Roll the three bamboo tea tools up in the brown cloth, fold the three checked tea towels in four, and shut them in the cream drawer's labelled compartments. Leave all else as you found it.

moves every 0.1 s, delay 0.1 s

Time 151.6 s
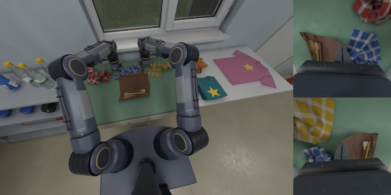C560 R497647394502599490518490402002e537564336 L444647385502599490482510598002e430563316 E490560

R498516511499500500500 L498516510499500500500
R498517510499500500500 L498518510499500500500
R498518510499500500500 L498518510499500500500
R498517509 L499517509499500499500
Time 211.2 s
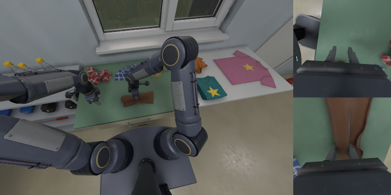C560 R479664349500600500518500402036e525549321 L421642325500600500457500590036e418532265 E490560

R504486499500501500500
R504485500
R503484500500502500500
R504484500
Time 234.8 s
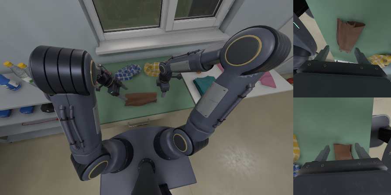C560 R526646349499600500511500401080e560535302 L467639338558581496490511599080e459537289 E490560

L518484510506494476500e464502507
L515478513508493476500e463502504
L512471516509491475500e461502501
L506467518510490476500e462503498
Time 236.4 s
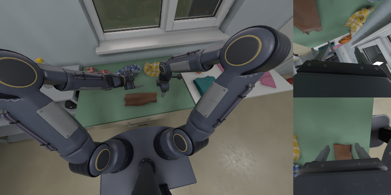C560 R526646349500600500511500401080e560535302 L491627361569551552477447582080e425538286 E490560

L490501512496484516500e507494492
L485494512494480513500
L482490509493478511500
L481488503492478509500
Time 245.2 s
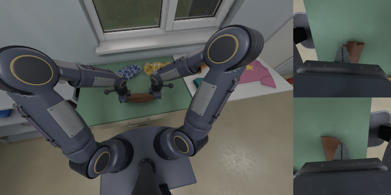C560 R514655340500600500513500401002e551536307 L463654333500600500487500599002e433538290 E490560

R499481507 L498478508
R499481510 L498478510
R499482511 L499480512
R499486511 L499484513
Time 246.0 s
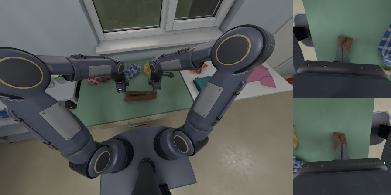C560 R513643349500600499513499401002e555535304 L461640344500600499487501599002e430537287 E490560

R497497519494500499500 L497497521494500499500
R497498520493500499500 L497497522494501499500
R498498521493500499500 L497497523493500499500
R498498520494500499500 L497498523493500499500
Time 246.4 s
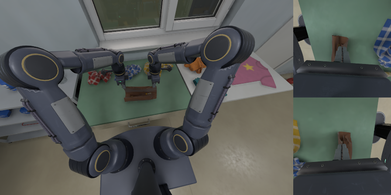C560 R512642358501599490513489401002e552539312 L460639353502599490487510599002e431542295 E490560

R498499519494500500500 L497499522494500499500
R497501518494500500500 L497501521495500499500
R498504518495500499500 L497504520495500500500
R498507518496500499500 L497508520495500500500
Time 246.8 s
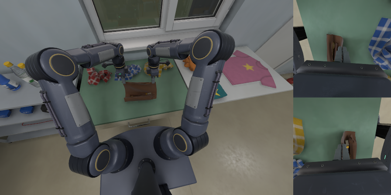C560 R511642367502598480513480403002e548545320 L459639363503598481487520597002e433550305 E490560

R498509518496500499500 L497512520495500500500
R498512516495500499500 L498514519496500499500
R498514516495500500500 L498515518496500499500
R498514514496500500500 L498516516496500500500
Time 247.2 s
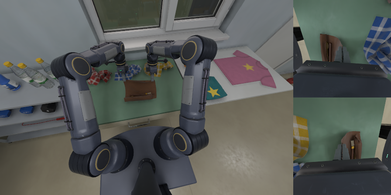C560 R510647375504596473513473405002e544554329 L458645372504596473488527596002e435560315 E490560

R498513512497500499500 L498516513496500500500
R498515510497500499500 L498517511497500500500
R499517509497500500500 L499519510497500499500
R499518508497500500500 L499521508497500499500
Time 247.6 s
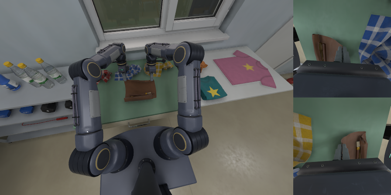C560 R509654380504595468512467406002e541563336 L457652378504595468488533594002e438572322 E490560

R499518507497500500500 L499522507497500500500
R499517505498500499500 L499521506498500500500
R499514504498500499500 L499516505498500500500
R499509502 L499510502
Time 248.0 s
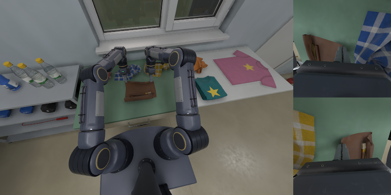C560 R509661383505593464512464408002e538571340 L456661381505593464488537592002e441584327 E490560

R500504501499500500510 L500504500500500500510
R500500500500500500509 L500500500500500500509
hold
hold
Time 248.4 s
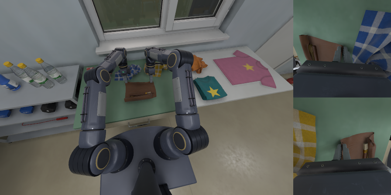C560 R508663384505593463512462408011e537575342 L456663382505593463488538592012e442588329 E490560

R500498499500500500509 L500499498500500500509
hold
L500498499
hold
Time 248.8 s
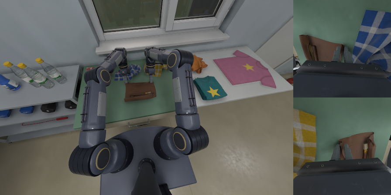C560 R508663384505593462512462408020e537575342 L456663382505593463488538592011e442589329 E490560

hold
hold
hold
hold
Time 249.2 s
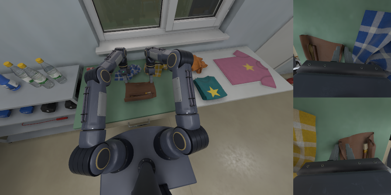C560 R508663384505593462512462408021e537575342 L456663382505593463488538592020e442589329 E490560

R500499500501500500504 L500499499500500500504
R500498500
R500497501 L500498500501500500500
R499496504502500501500 L499496503503500500500
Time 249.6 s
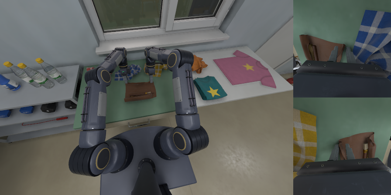C560 R509663384505593463512463408022e537574342 L456663382505593463488538592025e442589329 E490560

R499494507504500501500 L499494505504500500500
R499492508506500501500 L499493506505500501500
R498492509507500501505 L499491507507500501505
R499491507507500501500 L499490506507500501500
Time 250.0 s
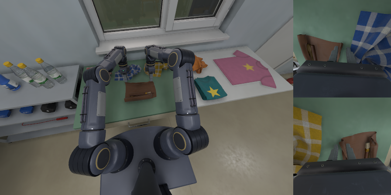C560 R508660388504595469513469406030e537573341 L456661385504595469488532594025e442587328 E490560

R500491504506500500500 L499490503507500501500
R500489500507500500500 L500489498507500501500
R500487494507500501500 L501487493507500501500
R501483488507500501500 L502484487507500501500
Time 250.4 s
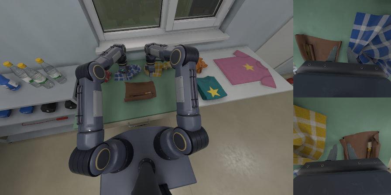C560 R508656389503598479513479403030e538567338 L456656386502598479487521597030e440578325 E490560

R502483484507500501505 L502482483507500501505
R502483481507500501500 L502483479507500500500
R503485480507500501500 L503485477507500500500
R503488479506500501500 L503488476506500501500
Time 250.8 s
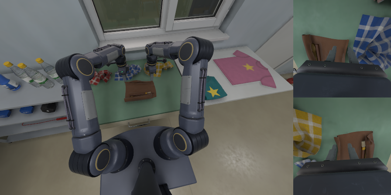C560 R508649382501599489513489401035e543555330 L457650379502599489487511599035e436563317 E490560

R504491479504500500505 L502491476505500501505
R505495479503500500500 L500496476503500500500
R508498478503500500500 L497499474502500500500
R512500477 L494500472502499500500
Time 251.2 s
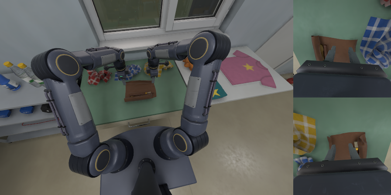C560 R511647374501600496513496401040e547547322 L457647369501600496487504599040e434551307 E490560

R515501475501500501500 L492500470
R518501474501499501500 L490500468501499500500
R519501475502499500500 L489501469
R518501477 L488501470501500501500
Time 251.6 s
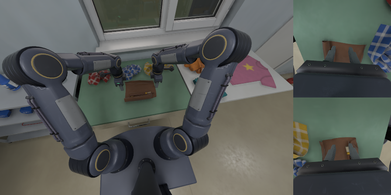C560 R517647364500600498514499401040e553541314 L454647356501600498486502599040e430544298 E490560

R516501480 L489501474501500501500
R513500485500499500500 L492500480501499500500
R509500489 L494500486
R505500494 L497500492
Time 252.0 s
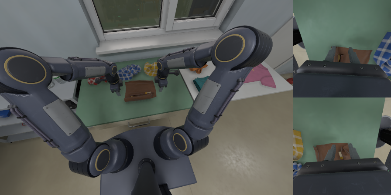C560 R524648356500600500515500401040e558538308 L450648346500600500485500599040e427540290 E490560

hold
hold
hold
R496501500501500500500 L503501499
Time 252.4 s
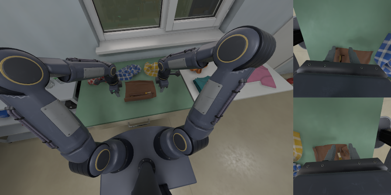C560 R525648355500600499515499401040e558537307 L449648345500600500485500599040e426539289 E490560

R492503501502500500494 L506503499501500500494
R489505501502499500500 L509505499502499500500
R487506502 L511506499
R485507503502499500500 L512507499502499501500
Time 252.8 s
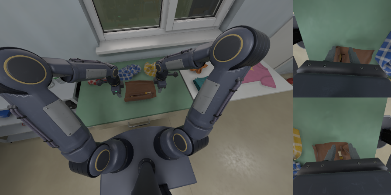C560 R521650356500600502516502401040e557538309 L452650345500600501484499599039e427539290 E490560

R484508503502498501500e486503508 L512508499502499501495
R485509502502499501495 L512509498502499500500
R487509502502499500500 L511510498502499500500
R490509502 L508510498
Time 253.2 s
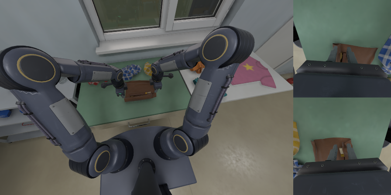C560 R515654357499600504517504402029e551539312 L457654345499600504483496598029e431540292 E490560

R494509501 L505509499501499500500
R497510500 L502509499
R499511499 L501510499
R500511499 L500512499
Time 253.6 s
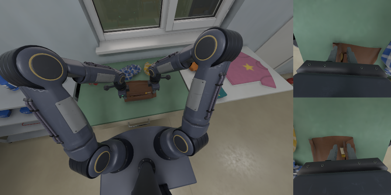C560 R512658358499600505518505402029e548541315 L459658344499600505482495598029e434541295 E490560

R501512499 L500512499
R501512499 L500511499e506505507
R500510499 L500511499e506505507
R500507499 L500508499e504504506
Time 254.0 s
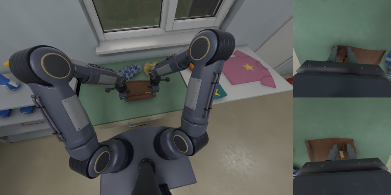C560 R512663358499600505518505402029e546543318 L459663344499600505482495598029e435543298 E490560

R500505499501500500494 L500505499500500500494
R500502498 L500502498
R500500497500500500493 L500500498500500500493
R500499497500500500496 L501499497
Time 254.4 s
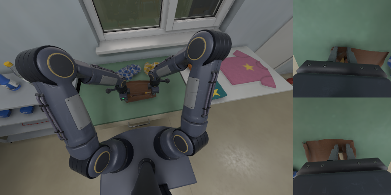C560 R512665358499600505518505402022e545544319 L459666344499600505482495598022e436544300 E490560

R501500497500500500493 L501499497500500500493
R501499497500500500495 L500499496
R501499496500500500495 L500499496500500500494
R500499496 L501499497
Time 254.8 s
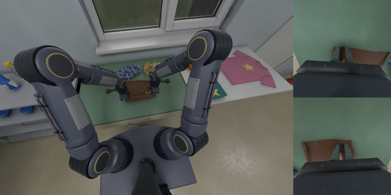C560 R513665357499600505518505402010e545544319 L459666343499600505482495598009e436544299 E490560

R500500497500500500497 L501500497500500500497
R500500497 L500500496
R501499497 L500499496500500500505
hold
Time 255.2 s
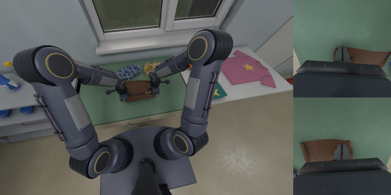C560 R513666355499600505518505402004e545544319 L460666342499600505482495598002e437544299 E490560

R500499498
R500500499500500500497 L500500499500500500497
R500500499
hold
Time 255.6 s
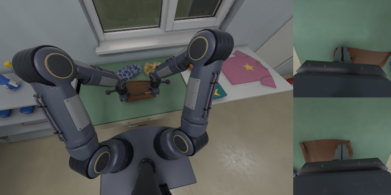C560 R513665355499600505518505402001e545543318 L460666342499600505482495598004e437544299 E490560

L500499499501500500504
hold
R500499499501500500504 L500499499500500500504
hold
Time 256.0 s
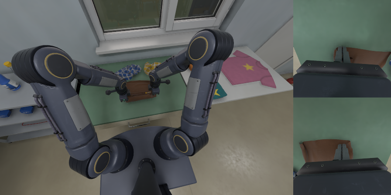C560 R513665355499600505518505402001e545544318 L460665341499600505482495598002e437543299 E490560

hold
hold
hold
hold
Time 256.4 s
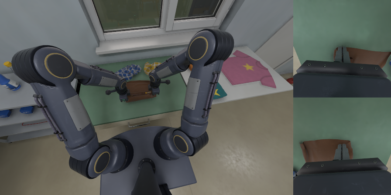C560 R513665355499600506518506402002e545543318 L460665341499600505482495598002e437543299 E490560

hold
hold
R500498499499500500500 L500498500499500500500
R500496499497500500500 L500496500498500500500
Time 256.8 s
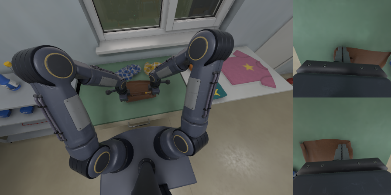C560 R513665355499600505518505402002e545543318 L460665341499600505482495598002e437543299 E490560

R500493500496500499500 L500493501496500499500
R500491501495500499500 L500491501495500499500
R501489500494500499500 L499489501494500499500
R501488500493500499500 L499488501493500499500
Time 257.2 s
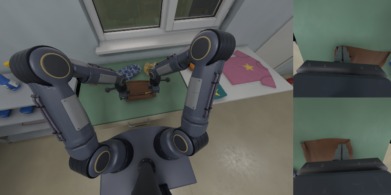C560 R513662355500600499518499402002e547544319 L460662342500600498482502598002e435544299 E490560

R501488500493500499500 L499488501493500499500
R500489500493500499500 L500489501494500499500
R500491500495500499500 L500491500495500499500
R500494500496500499500 L499494500496500499500
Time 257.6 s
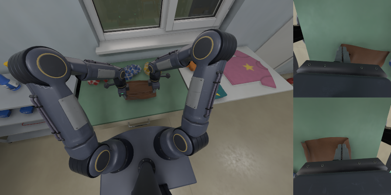C560 R513658356502599489518489402002e548544319 L459658343502599489482511598002e432545299 E490560

R500497499 L500497500
hold
hold
hold
